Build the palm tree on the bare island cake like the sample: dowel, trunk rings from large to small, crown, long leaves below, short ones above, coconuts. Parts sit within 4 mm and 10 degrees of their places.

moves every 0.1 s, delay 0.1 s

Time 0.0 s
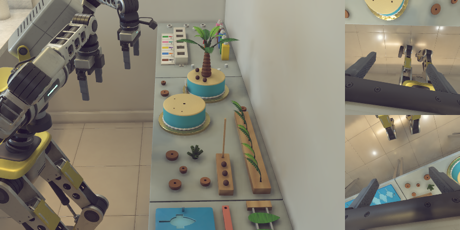C532 R440659548500600500520500598110e417616481 L466665613500600500480500402110e425618672

hold
R503504495
R509509488500501500500
R516516478500502500500
R523523468500503500500
R527528462500503500500
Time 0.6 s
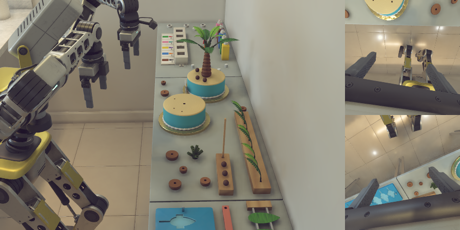C532 R446666539500600500523500597110e417622474 L466665613500600500480500402110e425618672

R530530459500503500500e497522475
R530531459499503500500
R530530459499503500500
R530530458499503500500
R530530458500503499500
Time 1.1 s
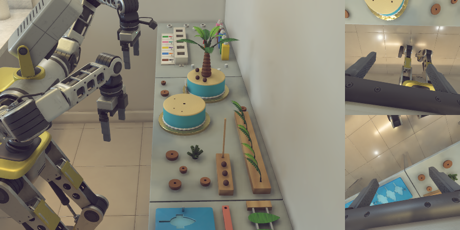C532 R462682516499600500528501596110e416635462 L466665613500600500480500402110e425618672

R530530459500503499500
R530530459499504500500e499517491
R529530460499504500500e501514494
R528528462500503499500
R523523468500502499500
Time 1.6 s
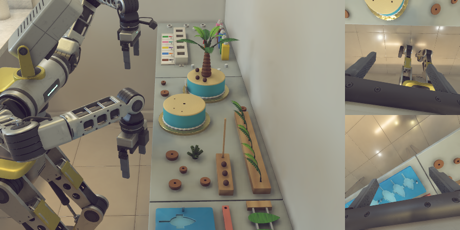C532 R477698494500600500534500594110e416645457 L466665613500600500480500402110e425618672

R516517477499502500500
R509509488
R504503496
hold
hold
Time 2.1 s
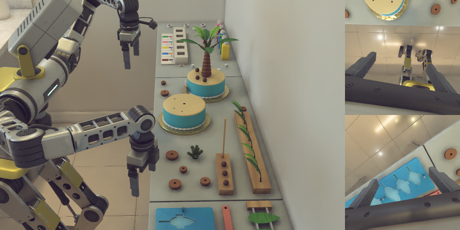C532 R482703488499600499536501593110e417648457 L466665613500600500480500402110e425618672

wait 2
B500500501
B501500508
B503500520
R500500501 B506500533
L500500501 B508500545
R501500501 L500500501 B510501556
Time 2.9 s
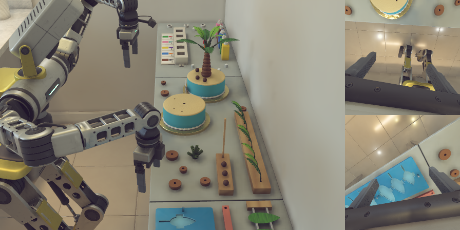C532 R489703495500600499529501596110e430648461 L465665619500600500487500401110e418618676

B511501565
B512501571
R500500501 B512501575
B512501576
L499500501 B512501574
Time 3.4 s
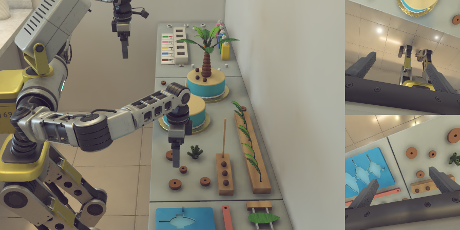C532 R511703527500600499504501600110e464648479 L456665640500600500513500401110e395618683

B512500570
L500500500 B511500564
B509500556
B507501546
R500500499 L500500499 B506501534
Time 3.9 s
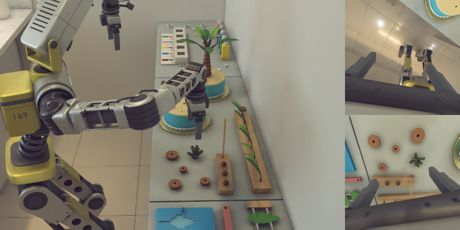C532 R523703558500600499481501598110e485648498 L443665656500600500534500406110e377618684

B504500520
L501500499 B501500508
R500500498
hold
hold
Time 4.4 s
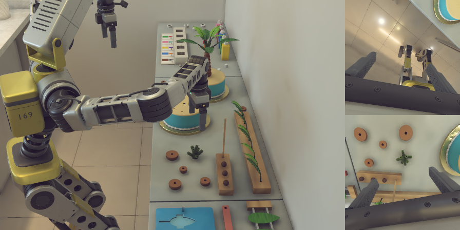C532 R525703568500600499475501597110e491648505 L439665661500600500541500409110e371618684

R502500500
R508497498500503500500
R516493497500506500500
R528488495499509500500
R537485493499512500460
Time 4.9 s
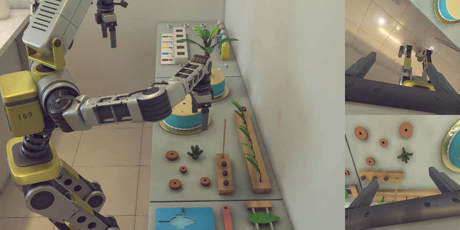C532 R530701567500600499480501598110e492647508 L439665661500600500541500409110e371618684

R541484492499514500460
R539485492499513499460
R530488494499510499460
R520492496499507499467
R510496498
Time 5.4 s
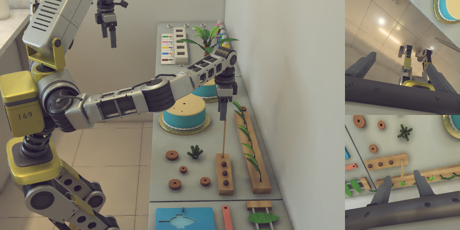C532 R549694563500600497502503600030e494647520 L439665661500600500541500409110e371618684

R503499499500501500500
hold
hold
hold
hold
R500509500
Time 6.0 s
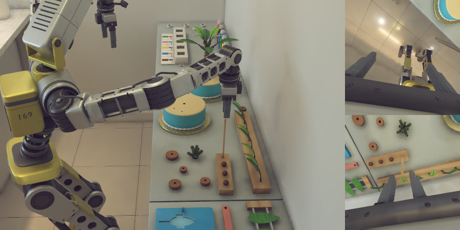C532 R550693563500600497504503600030e494647521 L439665661500600500541500409110e371618684

R500519500
R500527499
R499528499500500499500
R499529498
R499528499
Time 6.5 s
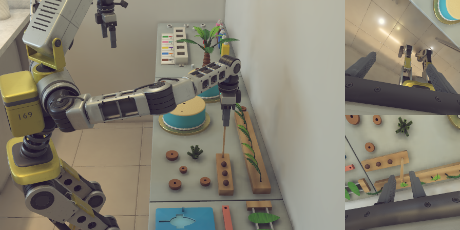C532 R550703562500600497504503600030e495651518 L439665661500600500541500409110e371618684

R500527499
R500524499500499500500
R500518499e500505498
R499511499e500501499
R500504500
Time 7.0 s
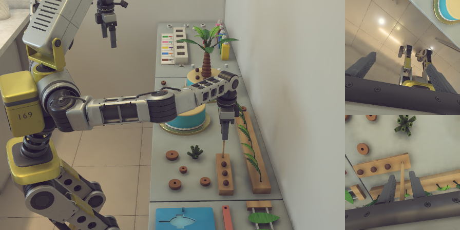C532 R550717562500600497503503600030e495656516 L439665661500600500541500409110e371618684

hold
hold
R499500501500500500476
hold
R500500500
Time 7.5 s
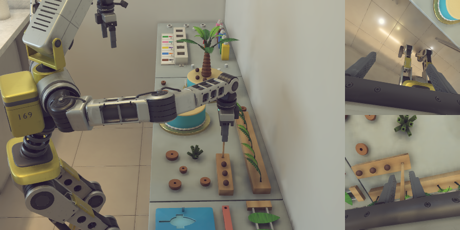C532 R550718562501600497503503600005e495656516 L439665661500600500541500409110e371618684

hold
hold
hold
R500492500
R500483500
R500478501
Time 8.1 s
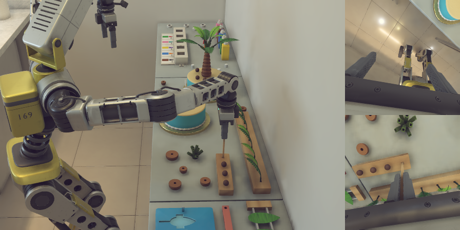C532 R550714562501600497503503600006e495655516 L439665661500600500541500409110e371618684

R498480503
R486488511
R473497520500501500500
R462501528501501500500
R454503534
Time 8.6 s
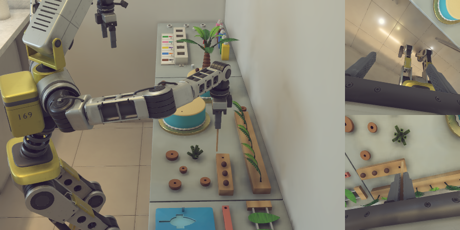C532 R540709570501600497504503600006e494651515 L439665661500600500541500409110e371618684

R451503537501501501500e499492506
R451502537
R451502536500501501500
R451503536
R451503537501501500500
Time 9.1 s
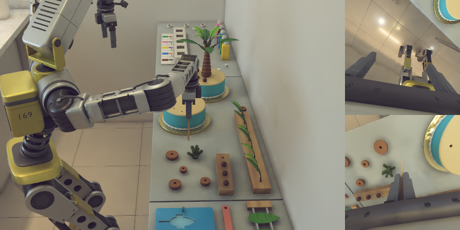C532 R516710588500600498505502600006e494648520 L439665661500600500541500409110e371618684

R451503536501502500500e498493528
R453502535e497494530
R457502532e496495531
R466502525501500501500e496497525
R477501517
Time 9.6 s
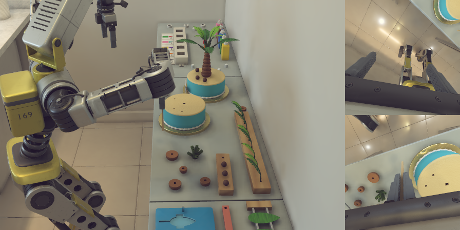C532 R490712608500600498507502600006e493645538 L439665661500600500541500409110e371618684

R489501508
hold
R500500500
hold
hold
R501496500e500495500 L500496500e500496500
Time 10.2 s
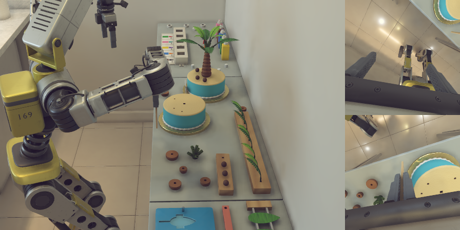C532 R487712610500600499507501600006e492645540 L439665661500600500541500409110e371618684

R501488500e500488500 L500489500e500489500
R500481500e500481500 L500481500e500482500
R500476500e500478500 L500475500e500478499
R500475500e500477500 L500474500e500477499
R500476500e500477500 L500476500e500478499
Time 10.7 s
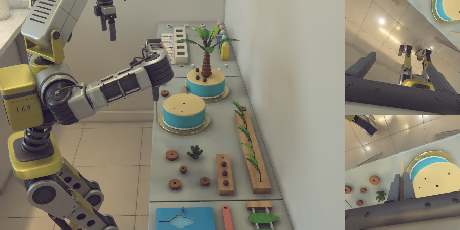C532 R487703610500600499507501600006e492638540 L439656661500600500541500409110e371611684

R500478500e500478500 L500479500e500479500
R500479500e500479500 L500480500e500479500
R500480500e500480500 L500480500e500479500
R500480500e500480500 L500480499e500479500
R500483500e501481500 L500483499e500480501
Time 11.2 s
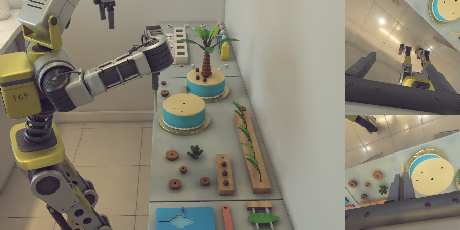C532 R487691610500600499507501600006e492626540 L439644661500600500541500409110e371599684

R500489500e501485501 L500489500e500485502
R500497500
hold
hold
hold
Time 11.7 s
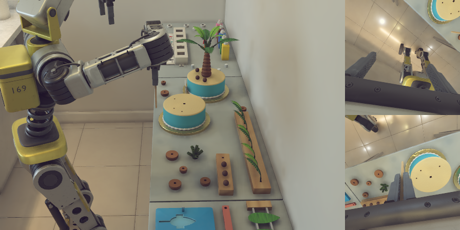C532 R487687610500600499507501600006e492620540 L439640661500600500541500409110e371593684

hold
B503500501
B512500503
B526500506
B540500508
B551501511
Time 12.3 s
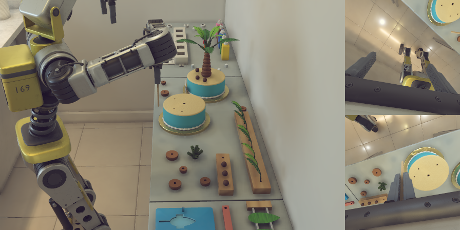C532 R491687613500600499506501600006e497620543 L442640663500600500542500409110e375593686

L502501501 B558501513
B561501514
B559500513
B553500511
B544500510
